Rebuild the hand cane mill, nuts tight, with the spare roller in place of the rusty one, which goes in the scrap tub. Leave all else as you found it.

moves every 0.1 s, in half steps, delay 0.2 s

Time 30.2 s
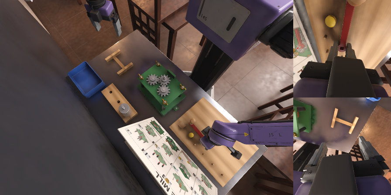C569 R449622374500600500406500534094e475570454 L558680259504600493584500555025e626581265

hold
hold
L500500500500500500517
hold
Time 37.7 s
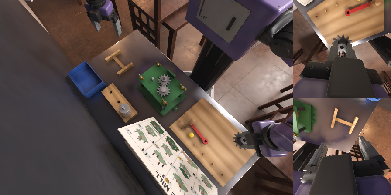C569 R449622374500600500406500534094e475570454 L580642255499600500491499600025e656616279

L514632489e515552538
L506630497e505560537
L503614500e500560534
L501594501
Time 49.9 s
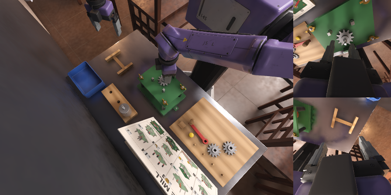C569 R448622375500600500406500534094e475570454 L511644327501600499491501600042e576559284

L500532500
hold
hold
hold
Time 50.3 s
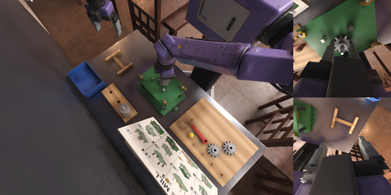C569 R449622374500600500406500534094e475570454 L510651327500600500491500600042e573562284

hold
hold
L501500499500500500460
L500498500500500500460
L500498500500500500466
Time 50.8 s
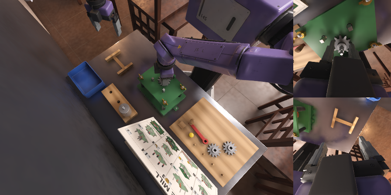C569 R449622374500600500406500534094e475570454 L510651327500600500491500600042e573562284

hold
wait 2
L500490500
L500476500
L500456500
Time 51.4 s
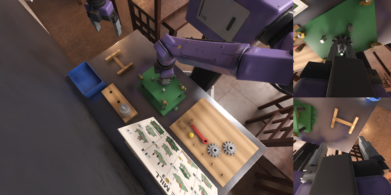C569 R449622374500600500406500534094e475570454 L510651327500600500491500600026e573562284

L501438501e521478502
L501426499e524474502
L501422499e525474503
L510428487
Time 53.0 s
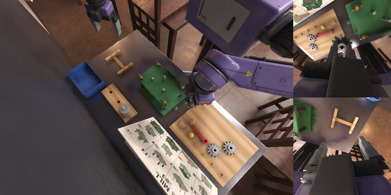C569 R449622374500600500406500534094e475570454 L538630289499600500491500600026e622568268

L581502395e586570502
L581500395e579572506
L580500393e571574509
L580502393
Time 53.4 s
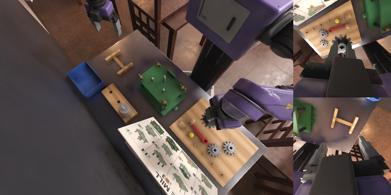C569 R449622374500600500406500534094e475570454 L552630271499600500491500600026e638580268

L580508393
L579520395499502499500
L576540400
L564566414
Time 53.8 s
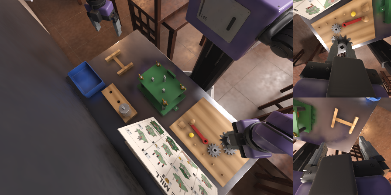C569 R449622374500600500406500534094e475570454 L565631252499600500491499600026e647593270

L550592434
L534614455
L520626475
L510630490
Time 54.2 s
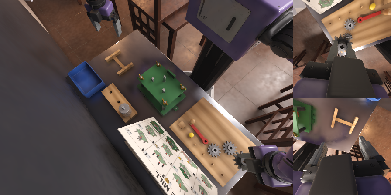C569 R449622374500600500406500534094e475570454 L576643238500600501492499600026e651601273

L503630497
L503620500
L503602500
L501578499
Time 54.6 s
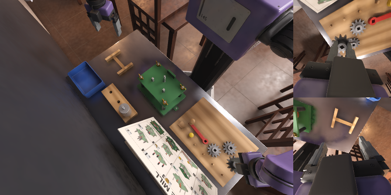C569 R449622374500600500406500534094e475570454 L577665236500600501492500600026e652603273

L501556501
L501536501
hold
hold
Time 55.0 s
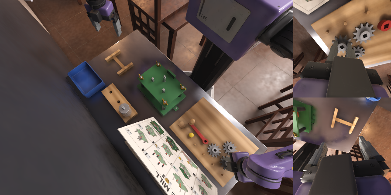C569 R449622374500600500406500534094e475570454 L577678236500600500492500600026e650601272

L500500500
hold
hold
L500500500500500500515
L500500500500500500511
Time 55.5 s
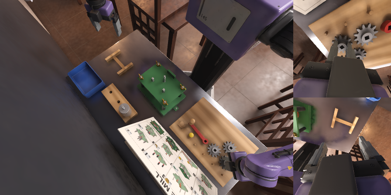C569 R449622374500600500406500534094e475570454 L577680236500600500492500600026e650601272

hold
hold
L500492500
L499476501
L499450501
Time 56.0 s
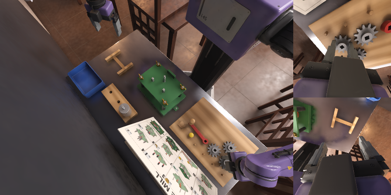C569 R449622374500600500406500534094e475570454 L578679236500600500492500600037e650601272

L500420503
L497396506500502500500
L493382515
L484382530
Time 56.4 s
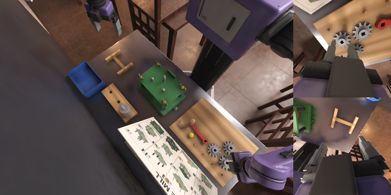C569 R449622374500600500406500534094e475570454 L577668236500600500492500600037e652604273

L473388549501502499500
L461404569501504499500
L453424589
L444450603501504499500
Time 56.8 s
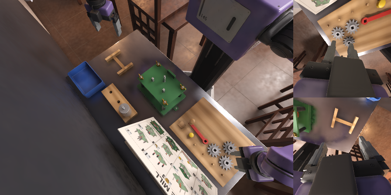C569 R449622374500600500406500534094e475570454 L573649243499600500494500600037e652602273

L441472611501504499500
L438488617
L438496617501504501500
L437500618501504501500
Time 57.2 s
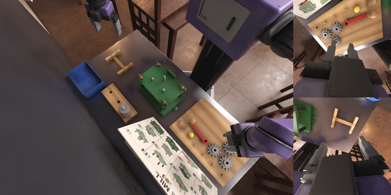C569 R449622374500600500406500534094e475570454 L564642261500600500496500600037e647594270

L437500618
L437500618
L437500618503502500500
L438502620503504500500
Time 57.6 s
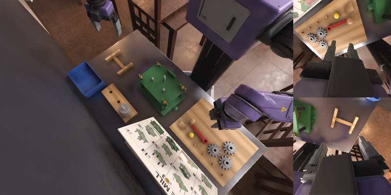C569 R449622374500600500406500534094e475570454 L553642281500600499497501600037e635580267

L437502618e390428508
L440504615501504501500e388440515
L441506611e390450519
L453514592e405466520
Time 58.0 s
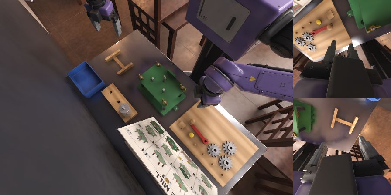C569 R449622374500600500406500534094e475570454 L542642301501600499499501600037e617566269

L468526562
L484528532
L496522513
hold
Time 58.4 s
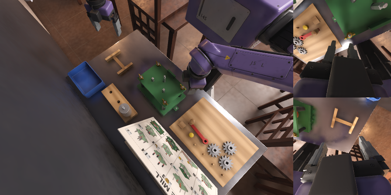C569 R448622374500600500406500534094e475570454 L536645313500600499500501600037e603562272

hold
hold
hold
L499508501
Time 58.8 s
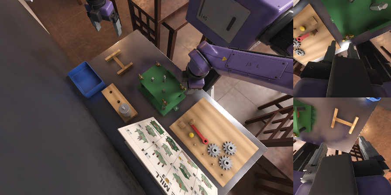C569 R449622374500600500406500534094e475570454 L536646313500600500500500600037e602562271

L499516501
L499524501
L494524503
L482516510
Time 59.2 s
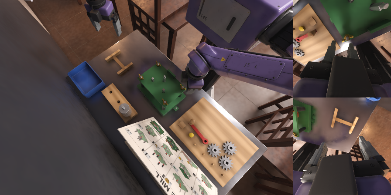C569 R449622374500600500406500534094e475570454 L536649314500600500500500600037e601563271

L467508515
L453502510e455504508
L448500498
L451500481
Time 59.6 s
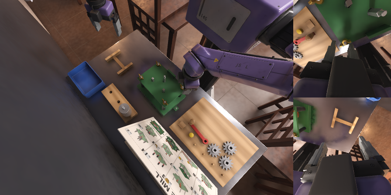C569 R449622374500600500406500534094e475570454 L531651315500600500500500600036e595563273

L462500470
L482498462
L503498460
L524498465
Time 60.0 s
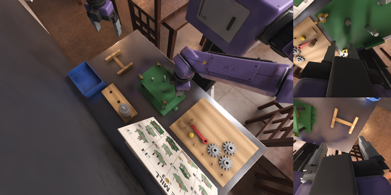C569 R448622374500600500406500534094e475570454 L524651312500600500500500600037e592564273

L541500471e550510482
L555500485e554510483
L558500499
L555500516
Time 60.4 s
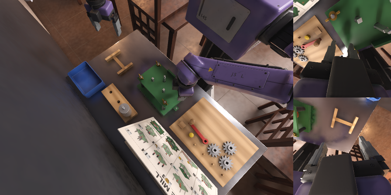C569 R448622374500600500406500534094e475570454 L529650307500600500500500600037e599566270

L542500529
L521500538
L500500542
L477500539
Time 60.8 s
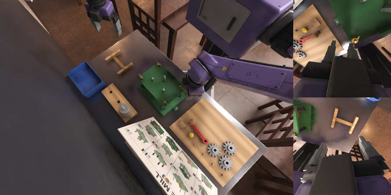C569 R449622374500600500406500534094e475570454 L537651310499600500500500600036e604565270

L462500532501502499500e448494515
L448498518e448502512
L441498502
L444498485
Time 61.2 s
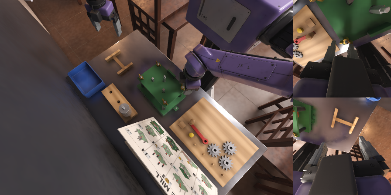C569 R449622374500600500406500534094e475570454 L532650315500600500500500600036e596563272

L458500471
L480500463
L499500459
L522498462
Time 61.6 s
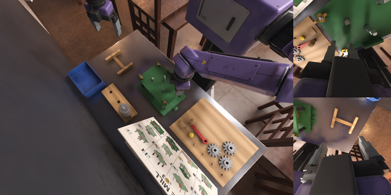C569 R448622374500600500406500534094e475570454 L524650312501600501500499600037e592564273

L538500468e550510482
L552500482e555510482
L559500498
L555500513
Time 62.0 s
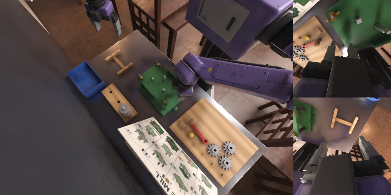C569 R448622374500600500406500534094e475570454 L529650307500600501500499600037e599566270

L545498526
L522500537
L502500542
L480500539
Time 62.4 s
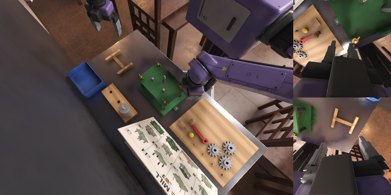C569 R449622374500600500406500534094e475570454 L537650310499600500500500600036e604565270

L466500534e449494514
L449498519e446500511
L442498507
L442500487
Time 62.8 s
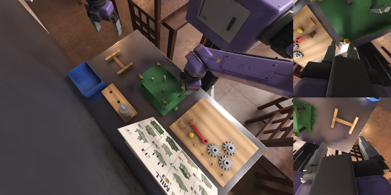C569 R449622374500600500406500534094e475570454 L533650315500600500501500600036e597563272

L455500474
L476500464
L496498459
L517500461
